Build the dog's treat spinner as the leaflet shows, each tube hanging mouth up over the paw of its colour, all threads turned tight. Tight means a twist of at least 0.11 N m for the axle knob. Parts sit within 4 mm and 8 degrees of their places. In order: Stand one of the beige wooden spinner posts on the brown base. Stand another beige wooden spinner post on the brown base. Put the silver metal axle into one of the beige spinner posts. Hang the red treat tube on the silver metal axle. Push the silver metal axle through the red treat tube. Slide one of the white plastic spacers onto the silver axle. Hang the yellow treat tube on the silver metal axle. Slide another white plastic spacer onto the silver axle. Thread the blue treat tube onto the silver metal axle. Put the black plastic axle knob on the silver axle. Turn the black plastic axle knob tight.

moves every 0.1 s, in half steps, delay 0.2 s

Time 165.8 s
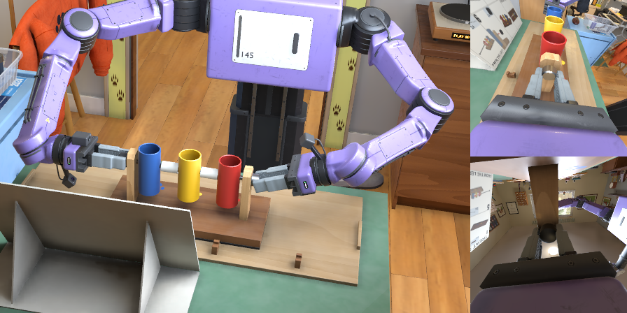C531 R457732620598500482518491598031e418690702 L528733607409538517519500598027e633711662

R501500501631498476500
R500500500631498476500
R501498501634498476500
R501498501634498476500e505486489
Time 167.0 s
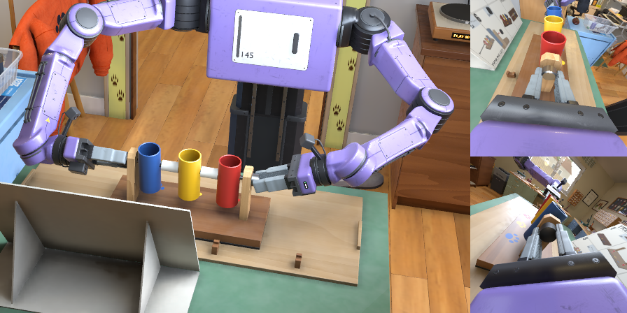C531 R457732620598500482485445418031e420685698 L528733607409537517519499598028e633711662

R501498501635500474500
R501498501632498474500
R501498501632498474500
R501498501632498474500
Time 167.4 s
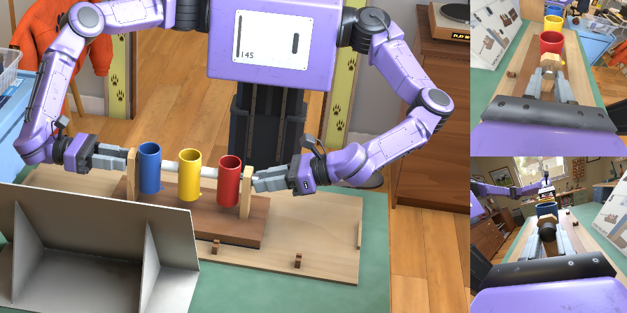C531 R457732620598500481482524405031e421684697 L528733607409538517519499598028e633711662

R501498501634498476500e508492489
R501498501634498476500
R501500501608498479500
R503498500566500486500
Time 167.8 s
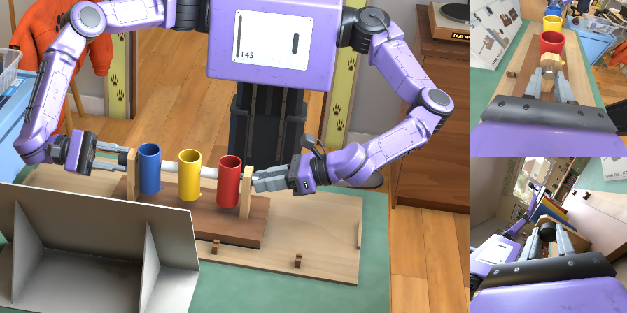C531 R457732620598500482491588453031e422683696 L528733607409538517518499598027e633711662

R501498501528500494500
hold
hold
hold
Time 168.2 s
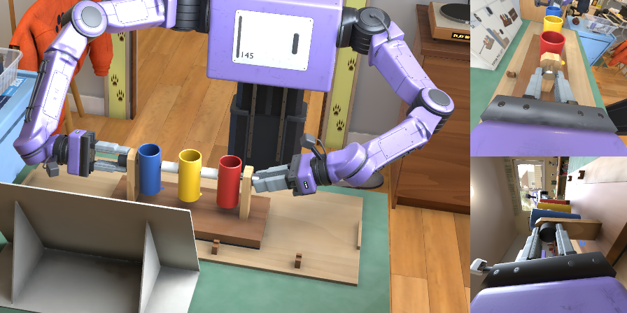C531 R457732620598500481496598479031e422682696 L528733607409538517518499598027e633711662

hold
hold
R500500500501500499529 L499500501499500501533
hold
hold
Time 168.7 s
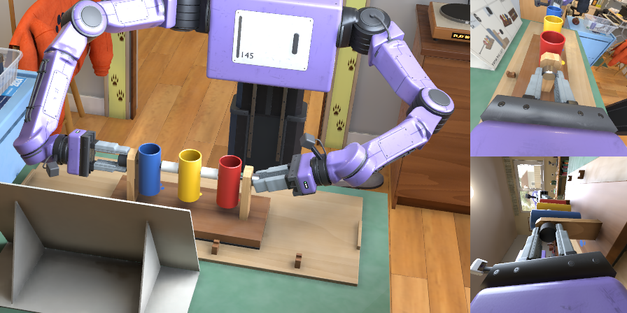C531 R457732620598500481496598479033e422682696 L528733607409538517519499598027e633711662

hold
R497500500 L504498498
R478500506 L527488495
R456500511 L551478490
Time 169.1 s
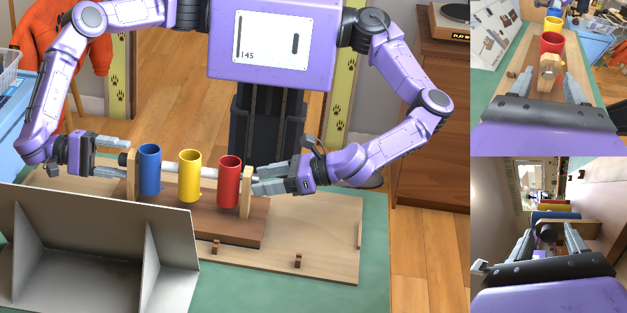C531 R457732620598500481497598480060e422683696 L528733607409537517519500598060e633711662

R448498511 L556472490
R455498509 L545470493
R463500509e511500486 L535468495e511492503
R471492516e522470474 L531454494e514482503
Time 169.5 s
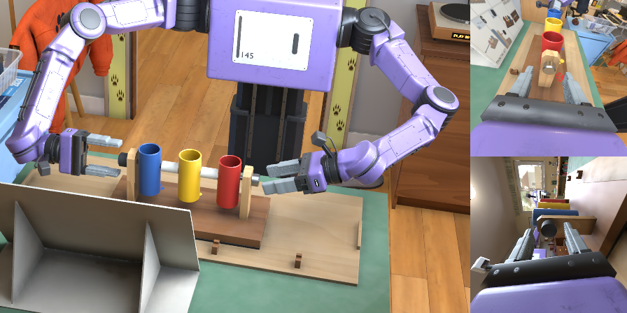C531 R450732622598500481497598480060e421685697 L536730606409537517518500598060e637709663

R485474533499500501500e513436493 L531422494e517468500
R501452557e494412527 L530396495e515456495
R513436582e480398561 L525396497e510460496
R516432593e479402574 L516420501
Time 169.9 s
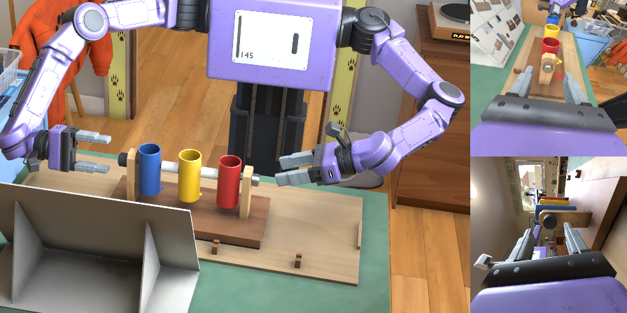C531 R445729625598500481496598480060e422676696 L541720604409537517518500598060e640704664

R515442580 L507456501
R513460556
R508478530
L500500497
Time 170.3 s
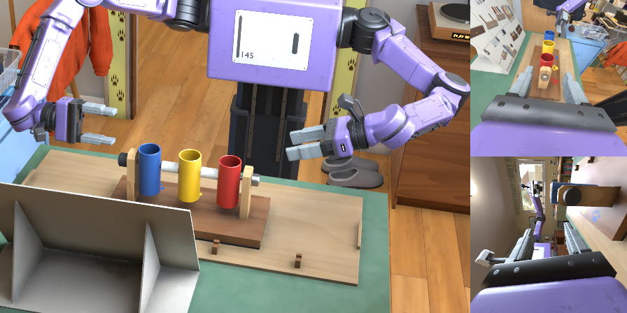C531 R448719640598500480496598479060e420661708 L544707605409537517519500598060e641700663

hold
hold
hold
hold
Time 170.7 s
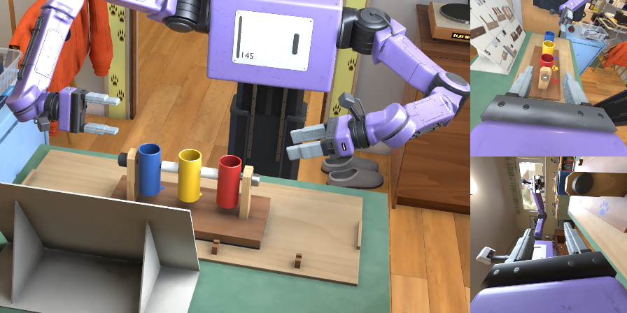C531 R448717642598500481496598480060e419660709 L544707604409537517519500598060e641700663

hold
hold
hold
hold
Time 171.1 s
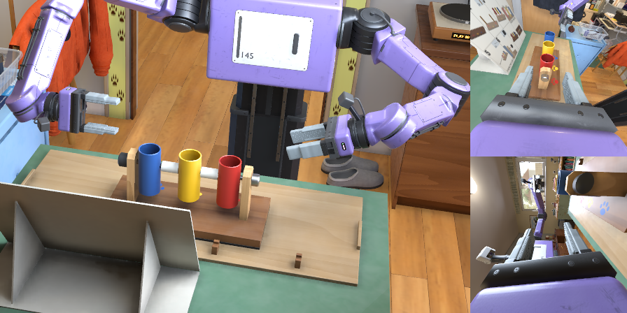C531 R448717642598500481496598479060e419660709 L544707604409537517519500598060e641700663

hold
hold
hold
hold
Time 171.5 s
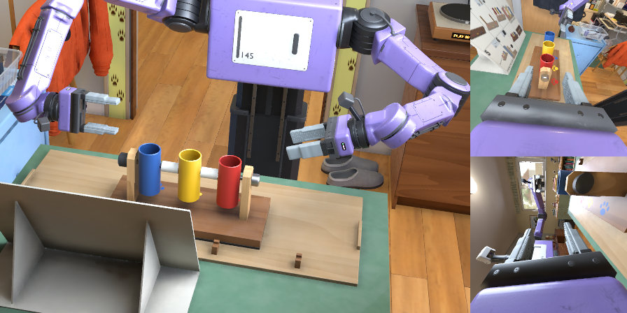C531 R448717642598500481496598479060e419660709 L544707604409537517519500598060e641700663

done
